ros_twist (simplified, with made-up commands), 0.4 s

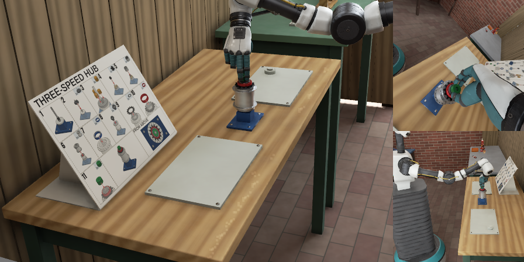R 626 -281 154, 0 0 -100, 19 98 0, 21, tips 16 29 125, 24 64 125, 7 65 125, -10 43 58, -21 41 52. Base. Camera 751 1228 735, 2 -89 -45, -100 1 -6

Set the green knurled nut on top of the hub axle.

twist: {linear: {x: -0.001, y: 0.000, z: 0.000}, angular: {x: -0.01, y: -0.01, z: -1.35}}
gripper: {position: 0.019}
thumb: {thumb_x: 0.001, thumb_y: -0.003, thumb_z: 0.000}
index: {index_x: 0.000, index_y: 0.000, index_z: 0.000}
middle: {middle_x: 0.000, middle_y: 0.000, middle_z: 0.000}
ring: {ring_x: 0.000, ring_y: 0.000, ring_z: 0.000}
little: {little_x: 0.000, little_y: 0.000, little_z: 0.000}
cmd_vel: {linear: {x: 0.000, y: 0.000}, angular: {z: 0.000}}
